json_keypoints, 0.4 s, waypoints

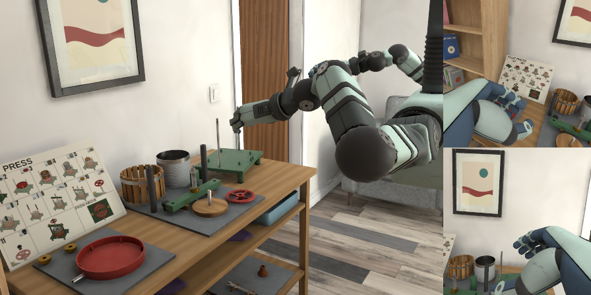R 459 -260 437, 52 65 -56, 85 -35 39, 59, tips 13 3 105, 18 75 106, 3 75 105, -10 76 102. L 456 264 400, 58 -58 -57, -73 -68 -5, 19, tips 13 -26 103, 18 -56 104, 4 -61 105, -10 -62 102. Base. Camera -32 1118 643, 53 -80 -30, -84 -54 -5
{"right": {"points": [397.0, -337.8, 503.6, 425.2, -245.9, 421.6, 492.7, -273.3, 452.1], "thumb": [12.8, 3.4, 104.9], "index": [17.6, 74.9, 105.6], "middle": [3.4, 75.2, 105.3], "ring": [-10.4, 76.4, 102.2]}, "left": {"points": [386.2, 334.1, 468.5, 441.4, 250.9, 399.1, 470.0, 277.7, 400.9], "thumb": [13.2, -26.4, 102.6], "index": [17.6, -55.9, 104.1], "middle": [3.5, -60.6, 104.5], "ring": [-10.4, -62.0, 102.2]}, "base": [0.0, 0.0, 0.000]}

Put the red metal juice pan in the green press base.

{"right": {"points": [398.5, -342.5, 498.3, 421.4, -251.8, 413.3, 490.5, -273.0, 446.6], "thumb": [12.2, 2.7, 105.0], "index": [17.6, 75.2, 105.5], "middle": [3.4, 75.4, 105.3]}, "left": {"points": [386.0, 334.7, 468.4, 436.7, 247.2, 398.8, 474.6, 282.7, 401.2], "thumb": [12.2, -17.4, 104.6], "index": [17.6, -61.9, 105.1], "middle": [3.5, -60.9, 105.1], "ring": [-10.4, -62.6, 102.2]}}
